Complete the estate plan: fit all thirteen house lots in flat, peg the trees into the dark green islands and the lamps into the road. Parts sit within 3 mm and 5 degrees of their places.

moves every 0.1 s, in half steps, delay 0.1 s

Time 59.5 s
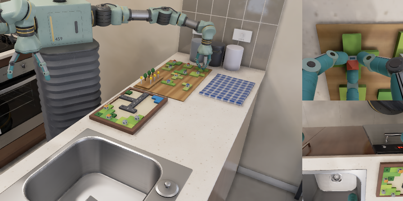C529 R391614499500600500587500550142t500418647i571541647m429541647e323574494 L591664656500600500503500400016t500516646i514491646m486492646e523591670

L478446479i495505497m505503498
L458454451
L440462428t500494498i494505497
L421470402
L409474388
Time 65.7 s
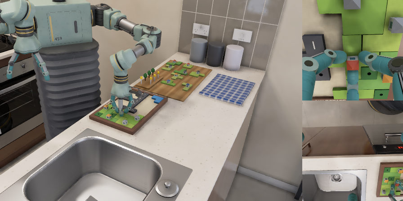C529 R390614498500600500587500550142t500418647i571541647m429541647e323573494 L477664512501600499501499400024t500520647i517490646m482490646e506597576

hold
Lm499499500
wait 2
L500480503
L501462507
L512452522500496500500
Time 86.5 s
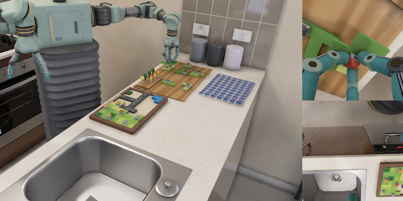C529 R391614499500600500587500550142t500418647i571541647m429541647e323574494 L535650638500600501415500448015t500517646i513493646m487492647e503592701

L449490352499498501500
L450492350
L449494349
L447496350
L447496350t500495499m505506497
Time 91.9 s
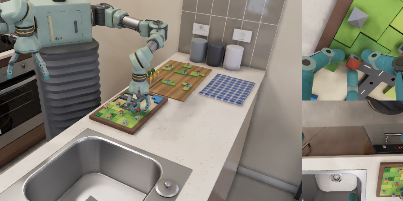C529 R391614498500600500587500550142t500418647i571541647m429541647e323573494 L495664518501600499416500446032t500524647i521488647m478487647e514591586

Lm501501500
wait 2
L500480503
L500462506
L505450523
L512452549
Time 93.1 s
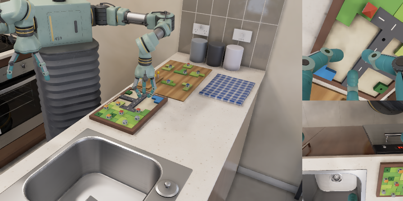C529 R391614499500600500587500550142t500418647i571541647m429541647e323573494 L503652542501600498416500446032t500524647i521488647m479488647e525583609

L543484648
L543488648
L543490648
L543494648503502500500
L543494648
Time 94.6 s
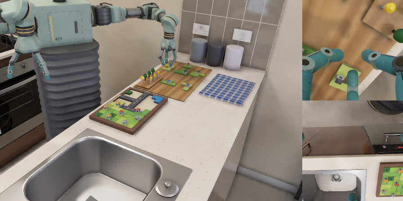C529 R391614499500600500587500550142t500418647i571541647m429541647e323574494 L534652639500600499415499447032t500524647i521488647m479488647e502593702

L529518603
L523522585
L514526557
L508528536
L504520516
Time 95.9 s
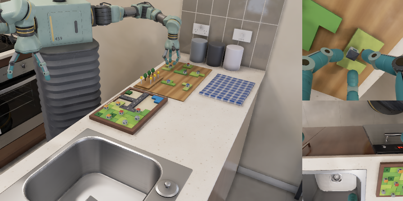C529 R391614499500600500587500550142t500418647i571541647m429541647e323574494 L540659656500600499415500447032t500524647i521488647m479488647e493593709

hold
L497506500e504508496
L500516500503502500500e509514492
L500524500e509514492
L500524500t500496500i496502500m504502500e506510495
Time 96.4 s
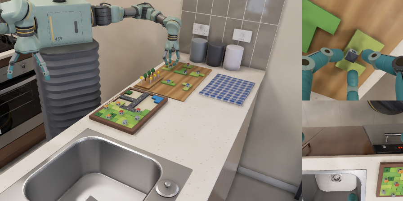C529 R391614499500600500587500550142t500418647i571541647m429541647e323574494 L540662656500600501415500448032t500524647i521488647m479488647e494595709

L499520501t500495500e503506497
L499512501t500495500i495502500m504502500e504504496
L497504500t500495500i495503500m504503500e503502497
L497500500t500495500i495503500m504503500e503502497
Lt500499499i499501499m502501499e503500497
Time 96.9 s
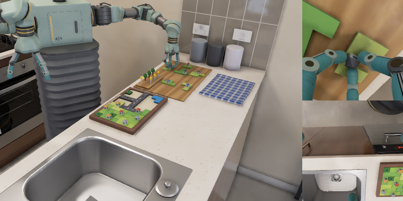C529 R391614499500600500587500550142t500418647i571541647m429541647e323574494 L540665656500600501415500448018t500517647i514492647m484491647e494596709

Lt500497498i496503497m505503497
Lt500495497i495503496m507504496
Li494503497
Lt500496499i496501499m504503498
L496494501t500497500i498501500m503503499
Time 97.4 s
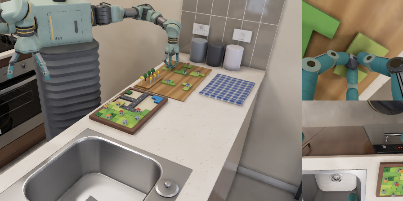C529 R391614499500600500587500550142t500418647i571541647m429541647e323574494 L540665656500600501415500448015t500516646i513493645m486491646e494596708

L496476501t500497499
L497458500
L496444496500498500500m504504498
L491440487500494500500
L477444466500486500500
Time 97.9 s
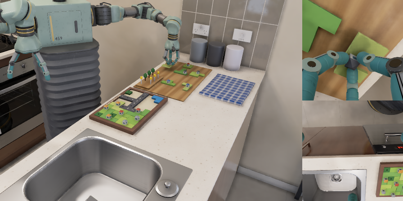C529 R391614499500600500587500550142t500418647i571541647m429541647e323574494 L540657655500600501415500447016t500516646i513493646m485491646e494593709

L465452440500476500500e525502480
L452462414499466501500
L443470395497458500500
L436476388499454501500
L433482385499452501500e567502431
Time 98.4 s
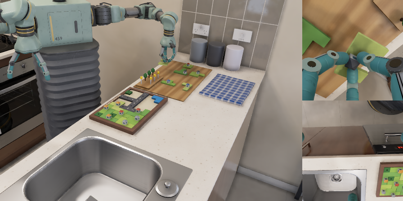C529 R391614499500600500587500550142t500418647i571541647m429541647e323574494 L530649637500600500431500427016t500516646i513493646m485491646e502593702

L432486384499452501500e572498418
L433488382499452501500
L433490382499452501500
L432494384499452501500t500496498i497501498m504505497
L432498384499450501500i496502498m505505497
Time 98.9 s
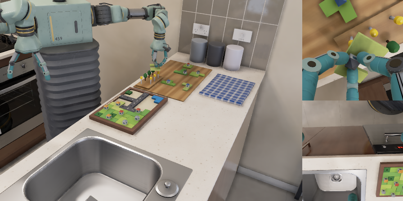C529 R391614499500600500587500550142t500418647i571541647m429541647e323574494 L515647611499600500462499408016t500516646i513493646m485491646e518589682

L432500384499450501500
L432500384499450501500
L432502384499452501500t500495498
L433504382497452503500
L435506384497450503500t500497499i499500500m503504498e517482346
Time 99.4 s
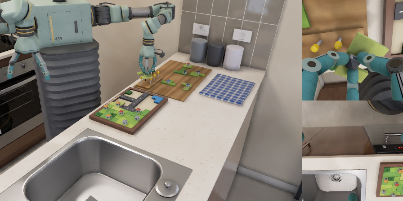C529 R391614499500600500587500550142t500418647i571541647m429541647e323574494 L500648585499600499497499400015t500516646i512493645m485492646e528581650

L435508384497450503500i499501500m504504498e506494346
L433510385499452501500e497504348
L434512387499452501500m503503498e488512356
L436516391499454501500
L441520400499458501500
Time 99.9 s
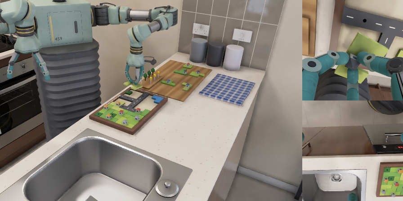C529 R391614499500600500587500550142t500418647i571541647m429541647e323574494 L486652559499600498533499406016t500516646i513493646m485492646e527582617

L449520411499462501500
L459524429499470501500
L469528445499476501500
L480532467499486501500
L489530485
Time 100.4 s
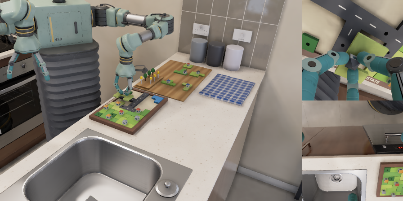C529 R391614498500600500587500550142t500418647i571541647m429541647e323574494 L478657544498600498553499415016t500516646i513493646m485492646e522586601

L496520498
L500508503
hold
hold
hold
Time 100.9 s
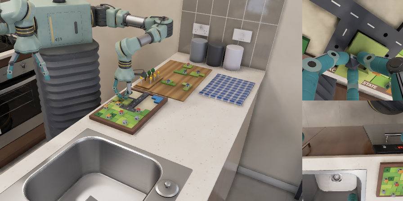C529 R391614498500600500587500550142t500418647i571541647m429541647e323574494 L477661543498600497554499416016t500516646i513493646m485492646e521589599

hold
hold
L500498503
L501498504
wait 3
L500500503500502497500
L500502503500504494500
L497504503500504494500
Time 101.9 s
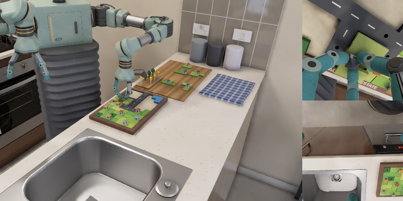C529 R391614499500600500587500550142t500418647i571541647m429541647e323574494 L477661543499600497553498415016t500516646i513493646m485492646e521589599

L497504503
L497506503
L500508503
L500510503
L499510501
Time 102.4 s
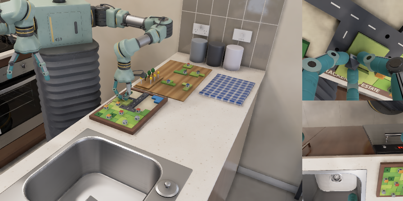C529 R391614499500600500587500550142t500418647i571541647m429541647e323574494 L477662543501600498552498415016t500516646i513493646m485492646e521590598

L499508501t500495498m503504499
Lt500496498i499501499
hold
hold
Lt500498499i499500500m501502499
Lt500499500i499500500m500499500
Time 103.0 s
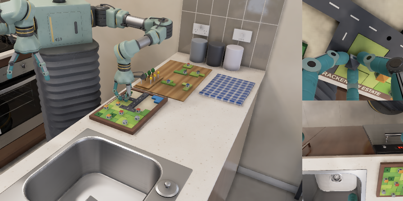C529 R391614499500600500587500550142t500418647i571541647m429541647e323574494 L477664543501600497552498415017t500517647i513492646m485491646e521591598

Lt500501500i501499500m499499500
Lt500503500i503498500m497499500
Lt500504500i504498500m496498500
Lt500506500i507496501m494497500
Li508496501
Li508495501m498499500
Li507496501
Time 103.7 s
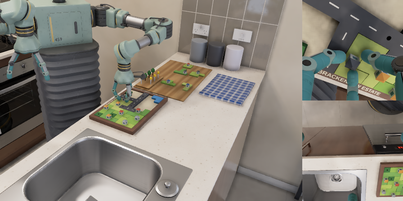C529 R391614499500600500587500550142t500418647i571541647m429541647e323574494 L477664543501600498552498415030t500523646i519489645m479488646e521591598

Li506497502
hold
Li504498502
hold
Li503498502
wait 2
L500482503
L503466506i503499502
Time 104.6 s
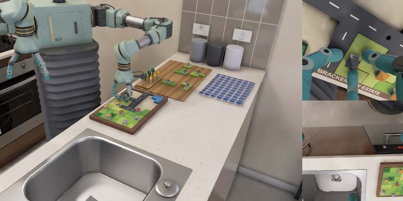C529 R390614499500600500587500550142t500418647i571541647m429541647e323574494 L477664543501600498552498415032t500524646i522487646m479488646e521591598

L515452522i500500501
L529454544i497501499
L552460575
L569466599i498501499
L585474620501500499500
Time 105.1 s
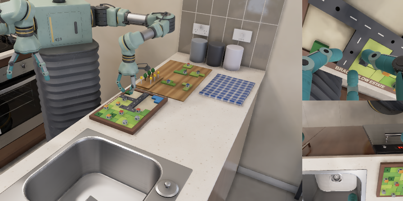C529 R390614498500600500587500550142t500418647i571541647m429541647e323574494 L485654554501600497552497415032t500524646i522487647m479488646e526585612

L590480629
L592486630e512490665
L592488630e498494667
L592490630503500500500
L592492630
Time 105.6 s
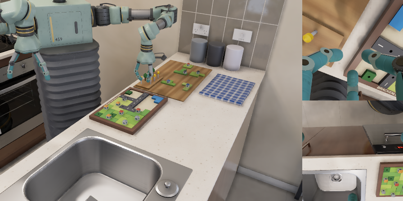C529 R391614499500600500587500550142t500418647i571541647m429541647e323574494 L506651582501600498552498415032t500524646i521487647m479488646e529583649

L592494630
L592496630
L592498630
L592500630
L592500630503500500500
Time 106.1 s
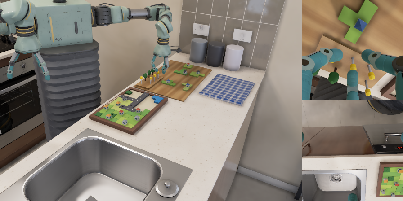C529 R391614499500600500587500550142t500418647i571541647m429541647e323574494 L527651610500600498552498415032t500524646i521487647m479488646e518590681

L590502632
L592502630
L592504630
L590506629e466504539
L589508627501500499500e475502529
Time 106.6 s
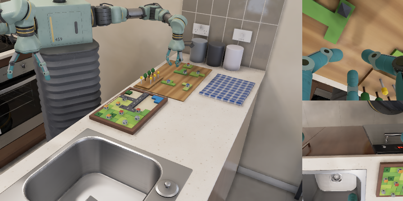C529 R391614499500600500587500550142t500418647i571541647m429541647e323574494 L549653639500600499552499415032t500524646i521487647m479488646e507592697

L584510621e485500516
L577514611e493502507
L565514595
L553516579
L540518558
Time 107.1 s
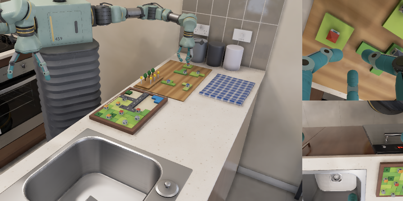C529 R391614499500600500587500550142t500418647i571541647m429541647e323574494 L566656662499600499553500415032t500524646i521487647m479488646e505592699

L528518542501500499500
L514512525
hold
hold
hold
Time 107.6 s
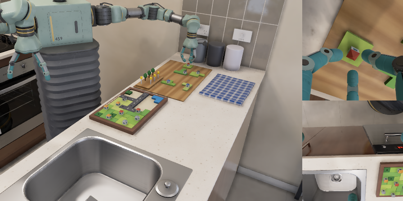C529 R391614499500600500587500550142t500418647i571541647m429541647e323574494 L570659668500600500553500415032t500524646i521487647m479488646e506592698

hold
hold
L496496498
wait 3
L497506500
L499516501
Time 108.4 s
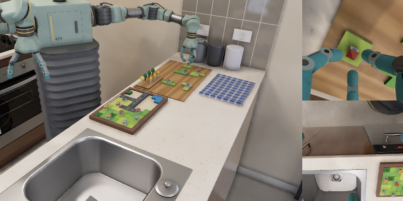C529 R391614499500600500587500550142t500418647i571541647m429541647e323574494 L569659667500600500553500415032t500524646i521487647m479488646e506592698

L499522501
L499522501t500496500i496503499m503502500
L499518501t500495500i495503499m508505500
L499512501i495503500m505503500
Lt500495500i496502500m504502500
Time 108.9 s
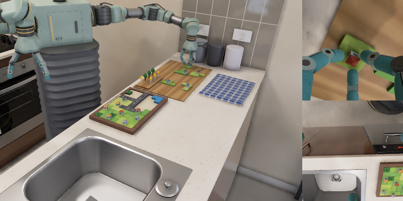C529 R391614499500600500587500550142t500418647i571541647m429541647e323574494 L570664668500600500553500415024t500520646i518490646m483491647e507593697

L497500500t500495500i496502500m500499500
Lt500499500i499500500m501500500
Lt500498498i496502498m505504497
Lt500498498i495503497m507505496
Lt500496498i494504497m507505497
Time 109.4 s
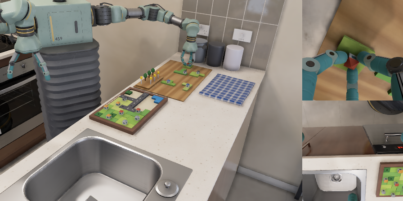C529 R391614499500600500587500550142t500418647i571541647m429541647e323574494 L570665668500600500553500415017t500517646i514492646m486491646e507593697

Li495503498
L499492501
L499478501i497501499m505503498
L496462498m504503498
L488454484t500497499e497498503
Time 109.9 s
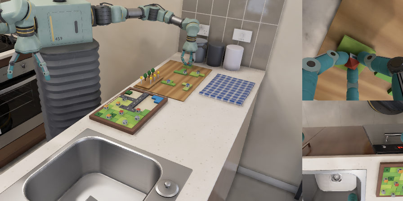C529 R391614499500600500587500550142t500418647i571541647m429541647e323574494 L570664668500600500553500415016t500517646i514492646m486492646e507593697

L476454465
L463460433
L450466407
L439472383
L431478371e524498473
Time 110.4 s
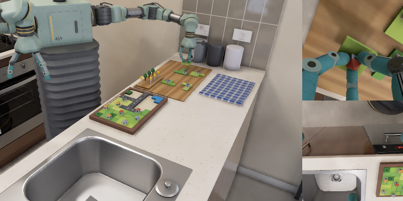C529 R391614499500600500587500550142t500418647i571541647m429541647e323574494 L563655655500600500553500415014t500517646i511493645m487491646e507591697

L428482365e532500460
L426486365t500496498i499501499m503505498e539498451
L427488364i498501499m504506498
L426492365500502500500
L427492364
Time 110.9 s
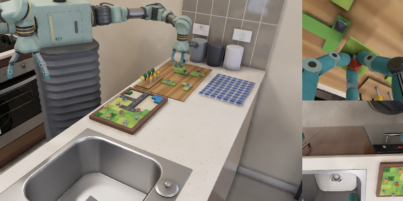C529 R391614499500600500587500550142t500418647i571541647m429541647e323574494 L549652628500600500552500415014t500517646i511494644m487492646e513591689

L427494364t500495498
L426496365497500500500m504506497
L426498365i499501499
L427498364i498501499e541476370
L426500362e536474359
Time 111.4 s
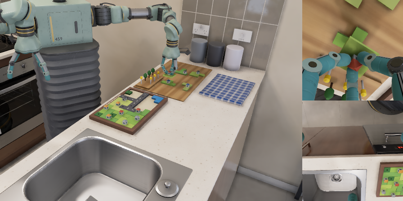C529 R391614499500600500587500550142t500418647i571541647m429541647e323574494 L532652595501600500552499414013t500517646i510494644m487492646e526586662

L427500364e528480355
L426502365
L427502364
L427506364
L427508366
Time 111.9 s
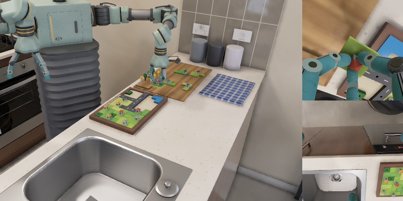C529 R391614499500600500587500550142t500418647i571541647m429541647e323574494 L516653564501600500552499414013t500517646i510494644m487492646e529583630

L430510369
L435512381
L441512394497502500500
L452514414
L462516432
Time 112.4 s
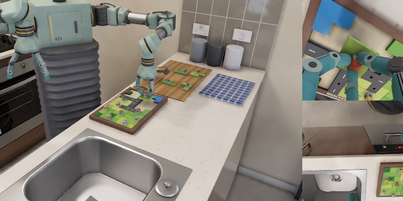C529 R391614498500600500587500550142t500418647i571541647m429541647e323574494 L501656537501600500551499414013t500517646i510494644m487492646e523586602

L474520453
L484520471
L492514485
Li499501500m504507497
hold
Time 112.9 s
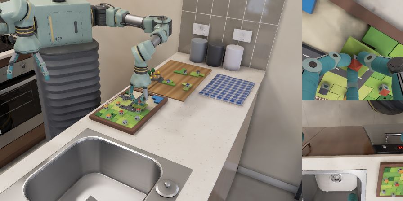C529 R391614498500600500587500550142t500418647i571541647m429541647e323574494 L497660528501600499551499414013t500517646i510494644m487492646e519588595

hold
hold
hold
L501498504
hold
hold
